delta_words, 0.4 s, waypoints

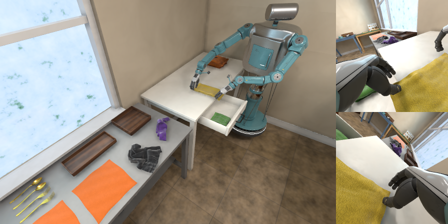R 217 927 1433, -4 100 -5, -68 -6 -73, 36, tips 15 22 124, 21 72 125, 4 72 125. L 408 926 1287, -40 86 31, 68 6 73, 33, tips 15 -23 125, 21 -71 125, 4 -71 125. Base. Camera 1759, -3 65 76, 100 4 0

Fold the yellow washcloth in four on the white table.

R right 23 up 94 away 45 tipnear 5 cw 4 tipleft 5 open 6t500495500i500503500m500504500 L right 13 up 94 away 35 tipnear 19 cw 2 tipright 9 open 9t501506500i500495500m500495500 B500500500
